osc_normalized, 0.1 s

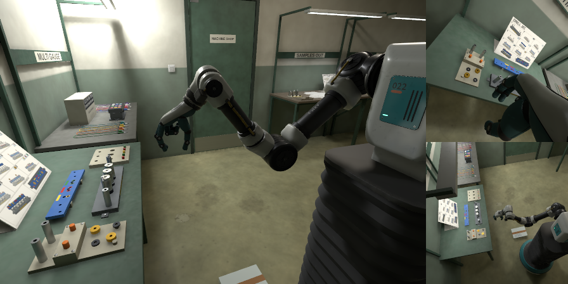R 560 -274 295, 0 0 -100, 97 -26 0, 45, tips 15 17 124, 23 76 125, 6 77 125, -10 40 66, -21 39 60. Base. Camera 613 340 555, -25 -89 -38, -96 27 0

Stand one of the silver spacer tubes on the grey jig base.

[-0.006, 0.002, 0.003, 0.000, 0.000, 0.000, 0.06, 0.000, 0.000, 0.000, 0.000, 0.000, 0.000, 0.000, 0.000, 0.000, 0.000, 0.000, 0.000, 0.000, 0.000, 0.000, 0.036, -0.006, -0.002]
